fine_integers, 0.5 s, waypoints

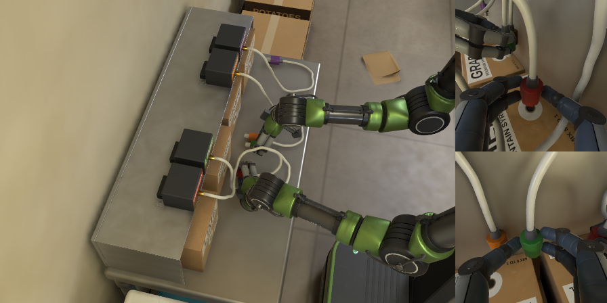R 566 -172 787, 39 19 -90, 0 98 21, 23, tips 0 -20 144, 12 20 145, -12 20 146. L 591 -57 792, 38 -79 -48, 3 53 -85, 23, tips 0 21 144, 12 -19 146, -12 -19 146. Base. Camera 474 676 2000, 12 -55 -83, -98 -22 0
56607,-17189,78677,522,27308,2865,2268,0,-1969,14449,1151,2013,14546,-1152,2003,14583,59137,-5713,79225,-2284,24222,-13559,2259,0,2051,14373,1151,-1928,14593,-1152,-1909,14610,0,0,0

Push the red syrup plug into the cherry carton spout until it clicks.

56615,-17197,78678,507,27314,2869,795,0,729,13250,1151,-397,13410,-1151,-499,13482,60250,-5614,79112,-2358,24293,-13598,765,0,-612,13099,1151,369,13597,-1151,479,13615,15,5,2
